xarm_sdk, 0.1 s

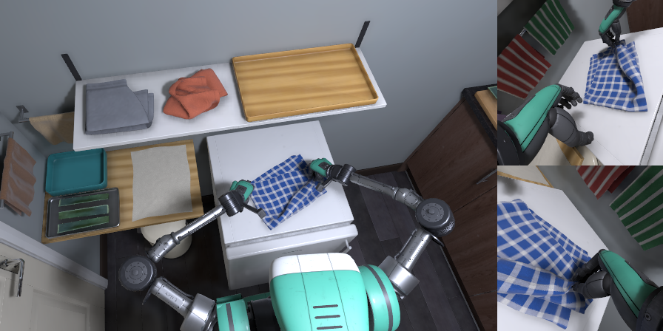R 570 -229 62, 3 1 -100, 92 40 3, 0, tips 13 36 126, 21 50 125, 4 51 127, -13 47 121, -28 49 109. L 479 84 157, 1 0 -100, -84 54 -1, 65, tips 15 -7 124, 21 -86 125, 4 -87 125, -12 -87 122, -28 -89 109. Base. Camera 3 213 1360, 45 -13 -88, -19 -98 4
right.set_servo_cartesian([569.9, -228.8, 61.8, 178.1, 0.5, 113.4])
right.set_gripper_position(0)
right.move_thumb(12.7, 35.8, 125.7)
right.move_index(21.5, 49.6, 125.4)
right.move_middle(3.8, 50.7, 126.5)
right.move_ring(-12.8, 46.9, 121.1)
right.move_little(-27.9, 48.6, 109.0)
left.set_servo_cartesian([479.2, 84.2, 156.9, -179.6, 0.1, -123.0])
left.set_gripper_position(574)
left.move_thumb(15.2, -6.6, 124.2)
left.move_index(21.0, -86.3, 125.5)
left.move_middle(4.3, -86.6, 125.2)
left.move_ring(-12.4, -86.9, 122.0)
left.move_little(-27.5, -89.0, 109.2)
base.move(0.0, 0.0, 0.0)

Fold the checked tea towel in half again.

right.set_servo_cartesian([559.7, -236.0, 51.2, 178.2, 0.5, 113.4])
right.move_thumb(15.7, 52.6, 120.7)
right.move_index(20.5, 43.1, 123.2)
right.move_middle(4.7, 45.1, 123.9)
right.move_ring(-12.8, 47.6, 121.1)
right.move_little(-27.8, 48.6, 109.0)
left.set_servo_cartesian([479.1, 84.1, 156.9, -179.6, 0.1, -123.0])
left.set_gripper_position(577)
left.move_thumb(15.3, -6.4, 124.2)
left.move_index(21.0, -86.5, 125.5)
left.move_middle(4.3, -86.8, 125.2)
left.move_ring(-12.4, -87.1, 122.0)
left.move_little(-27.4, -89.1, 109.7)
